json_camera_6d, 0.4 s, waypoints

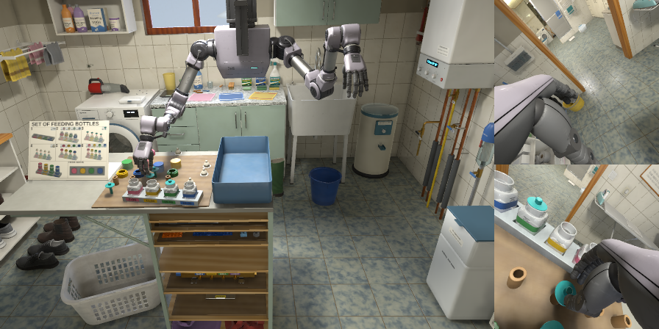R -467 28 1620, 3 88 47, -18 46 -87, 26, tips 15 26 125, 22 67 125, 5 67 126, -11 40 66, -27 38 59. L 398 -293 1344, 3 88 47, 1 -47 88, 96, tips 15 12 123, 26 -105 124, 5 -106 125, -16 -106 122, -40 -102 103. Base. Camera 851, -3 -88 -47
{"right": {"position": [-0.467, 0.028, 1.620], "rotation": [0.983, 0.061, -0.172, -0.180, 0.462, -0.868], "gripper": 0.026, "thumb": [0.015, 0.026, 0.125], "index": [0.022, 0.067, 0.125], "middle": [0.005, 0.067, 0.126], "ring": [-0.011, 0.040, 0.066], "little": [-0.027, 0.038, 0.059]}, "left": {"position": [0.398, -0.293, 1.344], "rotation": [-0.999, 0.021, 0.025, 0.012, -0.467, 0.884], "gripper": 0.096, "thumb": [0.015, 0.012, 0.123], "index": [0.026, -0.105, 0.124], "middle": [0.005, -0.106, 0.125], "ring": [-0.016, -0.106, 0.122], "little": [-0.040, -0.102, 0.103]}, "base": [0.000, 0.000, 0.000]}

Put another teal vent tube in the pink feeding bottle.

{"right": {"position": [-0.466, 0.039, 1.626], "rotation": [0.982, 0.066, -0.179, -0.189, 0.462, -0.867], "gripper": 0.015, "thumb": [0.015, 0.032, 0.125], "index": [0.022, 0.063, 0.126], "middle": [0.005, 0.061, 0.126], "ring": [-0.012, 0.041, 0.065], "little": [-0.027, 0.038, 0.059]}, "left": {"position": [0.398, -0.293, 1.344], "rotation": [-0.999, 0.021, 0.024, 0.012, -0.466, 0.885], "gripper": 0.096, "thumb": [0.015, 0.012, 0.123], "index": [0.026, -0.105, 0.124], "middle": [0.005, -0.106, 0.125], "ring": [-0.016, -0.106, 0.122], "little": [-0.040, -0.102, 0.103]}, "base": [0.000, 0.000, 0.000]}
